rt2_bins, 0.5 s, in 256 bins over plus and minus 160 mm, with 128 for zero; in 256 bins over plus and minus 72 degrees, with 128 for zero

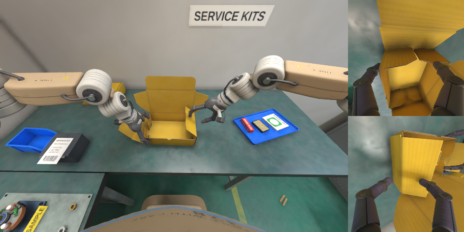R 464 -111 910, 14 52 -84, 3 85 53, 61, tips 0 -40 146, 0 38 146. L 429 128 863, 25 -25 -93, 97 10 23, 113, tips 0 69 144, 0 -61 146. Base. Head 0 48. Camera 103 -1 1331, 67 0 -75, 0 -100 0

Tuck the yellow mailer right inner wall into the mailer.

0 136 150 106 109 129 127 124 128 128 128 128 129 128 128 129 128 128 128 128 57 128 128 128 128 128 128 128 128 128 128 128
